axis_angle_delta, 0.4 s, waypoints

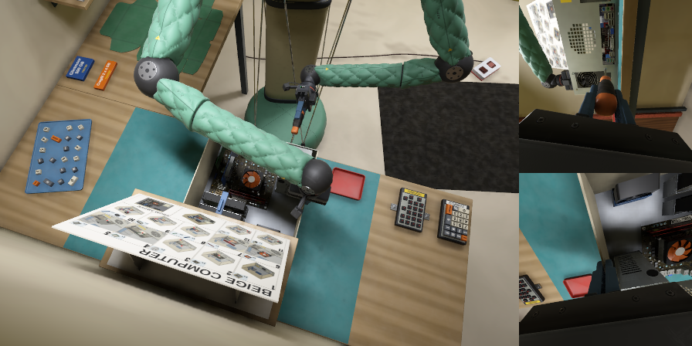R 810 20 162, 0 0 -100, -24 -97 0, 3. L 452 10 44, 97 -24 0, 6 27 -96, 29. Base. Camera 1102 -98 1138, -36 -3 -93, -5 100 -1

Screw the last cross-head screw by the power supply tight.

right position: 0.0 0.0 0.0; rotation: -0.59 0.79 0.16 0.2; gripper: 0.0
left position: 0.3 -0.2 0.1; rotation: 0.97 -0.24 0.00 54.3; gripper: 0.0
base: 0.0 0.0 0.0
